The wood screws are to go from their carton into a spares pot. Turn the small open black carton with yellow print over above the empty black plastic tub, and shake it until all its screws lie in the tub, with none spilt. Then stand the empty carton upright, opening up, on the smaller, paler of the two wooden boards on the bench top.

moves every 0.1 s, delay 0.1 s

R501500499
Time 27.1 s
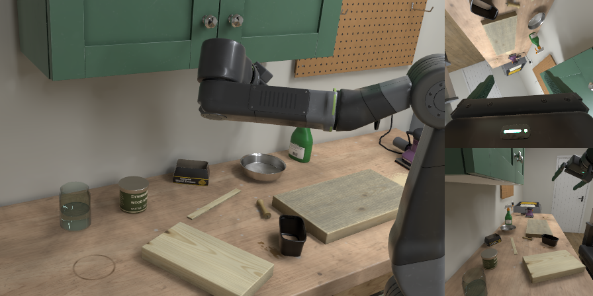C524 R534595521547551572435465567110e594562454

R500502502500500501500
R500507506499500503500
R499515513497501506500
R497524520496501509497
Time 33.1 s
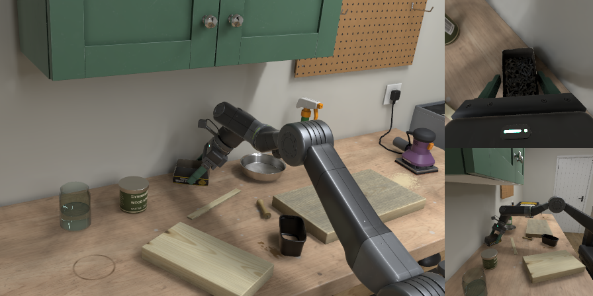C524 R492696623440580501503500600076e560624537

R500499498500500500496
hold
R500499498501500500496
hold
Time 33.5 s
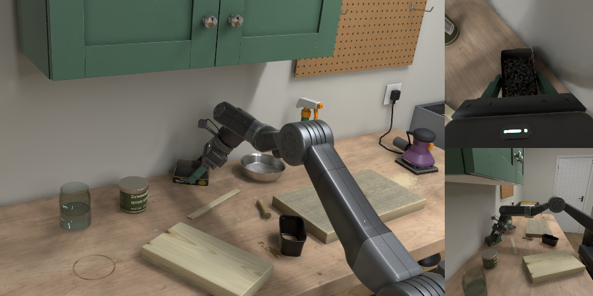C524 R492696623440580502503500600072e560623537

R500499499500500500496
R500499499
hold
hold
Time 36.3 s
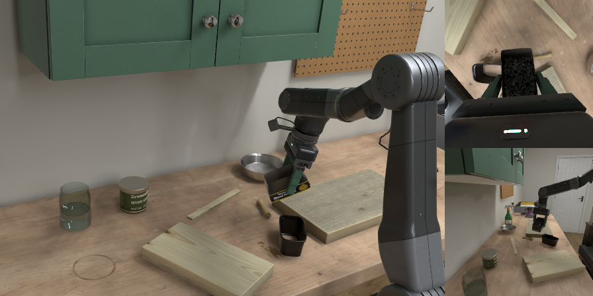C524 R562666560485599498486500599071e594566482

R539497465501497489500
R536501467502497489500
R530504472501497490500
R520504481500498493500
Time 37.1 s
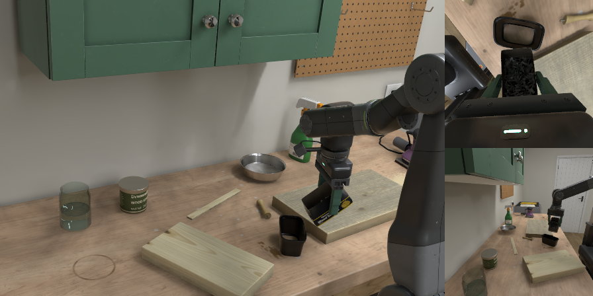C524 R581669545505600501481500598071e601562468

hold
hold
hold
hold
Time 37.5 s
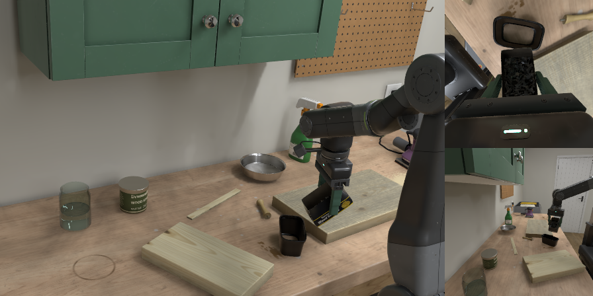C524 R581669545505600501481500598071e601562468

hold
hold
hold
R499497499500500498500
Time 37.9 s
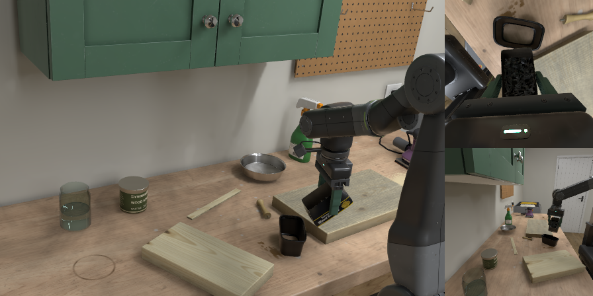C524 R581669545505600501481500598071e601562468

R497497499501500495500
R494498499502500491500
R493498499502500488500
R491498499502500485500
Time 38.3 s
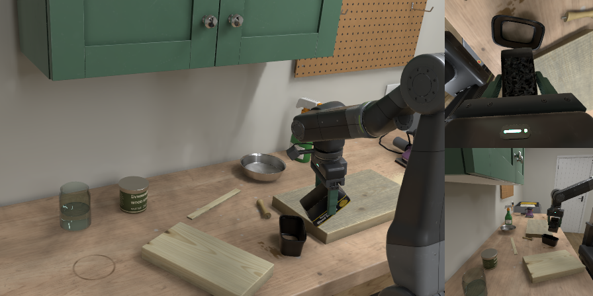C524 R580669545515599503481500598071e599562468

R491498499503500482500
R491498499503500482500
R491498499503500482500
R491499498503500482500
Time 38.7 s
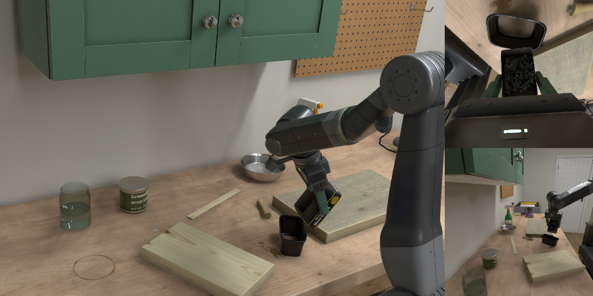C524 R576668545544589509481500598071e589565474

R492499498503500482500
R493499498502500481500
R493499498502500481500
R492499498503500482500
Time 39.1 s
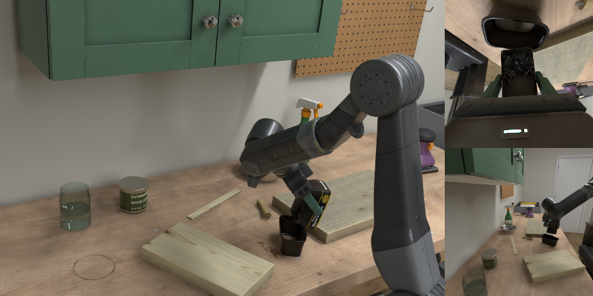C524 R573669544565575512481500598071e580568478

R493499498503500483500
R494498498503500484500
R494497498502500485500
R495497498502500486500
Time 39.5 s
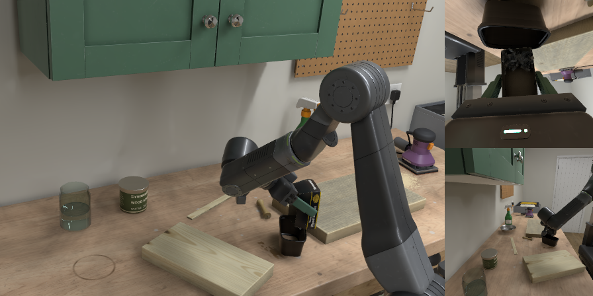C524 R569669544582555516481500598071e568574483

R495497498502500486500
R495496498502500488500
R495496498502500489500
R497496498502500489500
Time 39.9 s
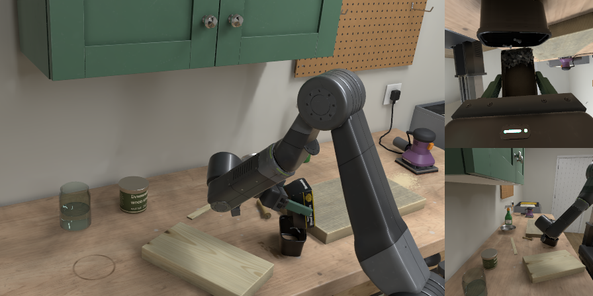C524 R567668543591538518481500598071e559579487

R497495498502500489500
R496495498502500489500
R496495499501500489500
R496495499501500490500
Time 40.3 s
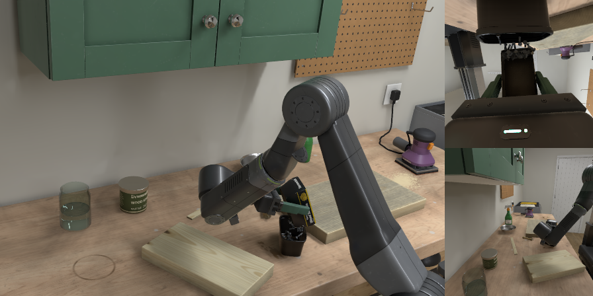C524 R565666543596520519481500598071e551586490

R497495498501500492500
R499496498501500494500
R500497499501500496500
R500491499
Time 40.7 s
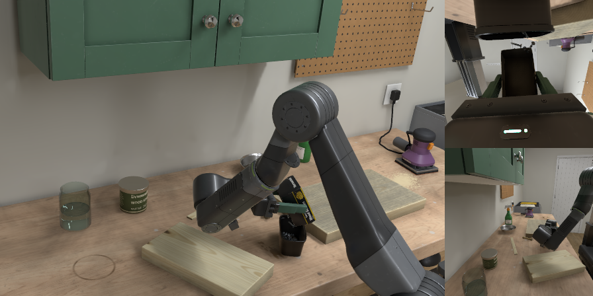C524 R564665542598511519481500598071e548588491

R500487499
R501496499
R501507499
R501501500
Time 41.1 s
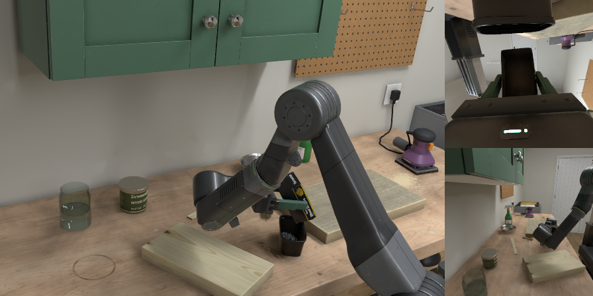C524 R564663542598511519481500598071e549587490

R501491499
R501496499
R500507499
R500508499
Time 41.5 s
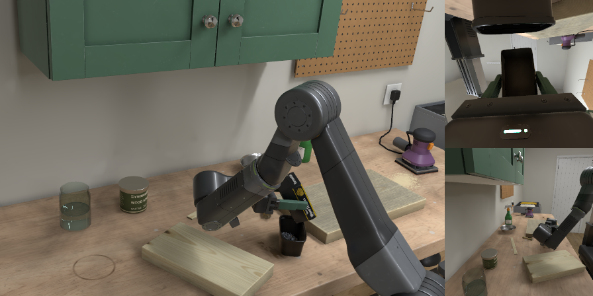C524 R564663542598511519481500598071e549587490

hold
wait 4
R501498500
hold
hold
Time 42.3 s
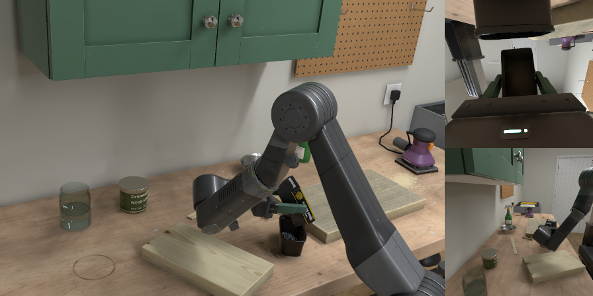C524 R564665543598511519481500598071e548588491

hold
R501498499500500501500
R500497499500499504500
R498495498499499508500
R496494496499498512500
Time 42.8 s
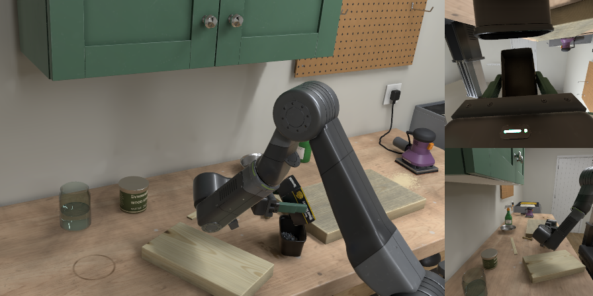C524 R563664542597515520480500598071e551586489

R494493495499498515500
R492493494498498517500
R489494494497498518500
R487495493498499517500
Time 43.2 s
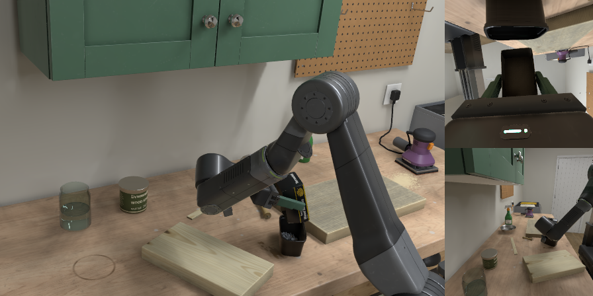C524 R561663541591536522477499597071e557579483

R486496491498500517500
R484497491497500518500
R483498490497500518500
R483500490497500518500
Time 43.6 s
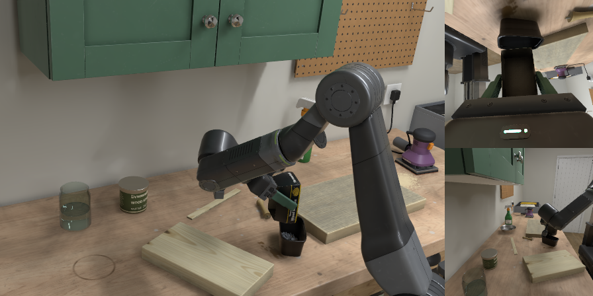C524 R554662537577560520477497597071e566573477

R483502490497500518500
R482502491498501517500
R481503490498501517500
R481505490497501518500
